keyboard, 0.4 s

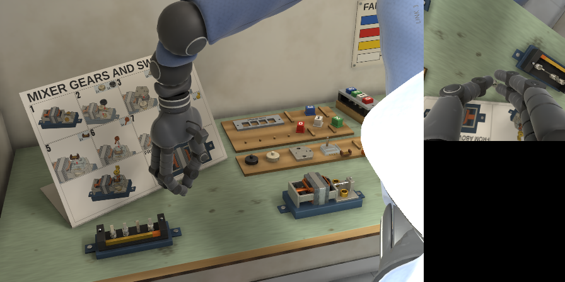R -91 585 851, -1 100 2, -77 1 -64, 2, tips 0 -13 177, 15 9 177, -15 13 179. Base. Camera 662, -2 50 87, 100 5 0

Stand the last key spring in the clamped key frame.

> a40 r21 s46 q23 x2
